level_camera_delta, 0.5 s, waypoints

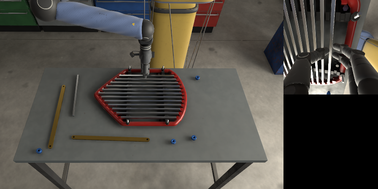R 31 982 866, 1 99 -14, 0 14 99, 8, tips 0 -15 175, 15 15 178, -15 15 178. Base. Camera 1881, 1 81 59, 100 -1 0

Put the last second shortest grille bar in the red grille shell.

R500488501500500500503t500498500i500500500m500500500 B500500500
